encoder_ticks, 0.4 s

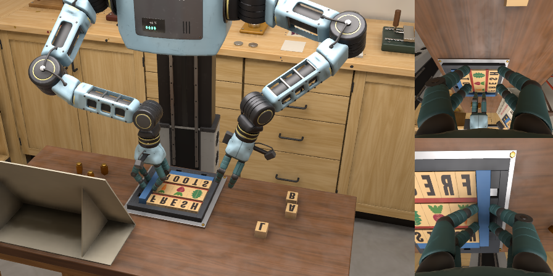R joints 48 21 -94 101 -133 80 1, 312 -13 45, 0 0 -100, -9 -100 0, 15, tips 19 -15 130, 19 16 130, -19 16 130, -19 -15 130. L joints 77 72 -111 120 -98 50 41, 350 215 129, -2 -32 -95, 100 -9 1, 45, tips 19 31 131, 19 -31 131, -19 -31 131, -19 31 131. Torso joints 910. Base. Camera 1584 391 991, -84 -16 -51, -19 98 0
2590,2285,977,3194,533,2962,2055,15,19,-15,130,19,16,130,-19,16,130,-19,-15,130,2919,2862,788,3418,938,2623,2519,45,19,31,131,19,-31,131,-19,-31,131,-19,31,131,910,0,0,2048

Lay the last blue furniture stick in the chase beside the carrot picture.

2589,2284,976,3192,532,2962,2056,21,19,-19,130,19,19,131,-19,18,130,-19,-19,130,2919,2863,788,3418,939,2623,2519,46,19,31,131,19,-31,131,-19,-30,131,-19,30,131,910,0,0,2048
